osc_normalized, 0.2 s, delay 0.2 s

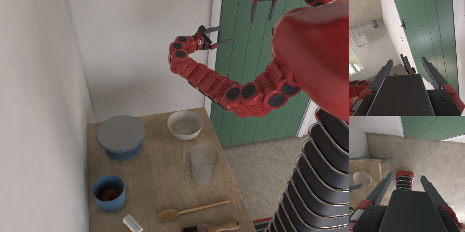R 680 6 1312, 0 0 -100, 0 -100 0, 80. L 645 201 1274, 37 -93 -7, 91 34 24, 80. Camera -625 695 2047, 71 -15 -69, -21 -98 0

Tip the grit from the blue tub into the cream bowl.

[0.001, 0.003, 0.000, 0.000, 0.000, 0.000, -1.00, 0.013, 0.123, -0.089, 0.171, 0.039, 0.056, -0.25]
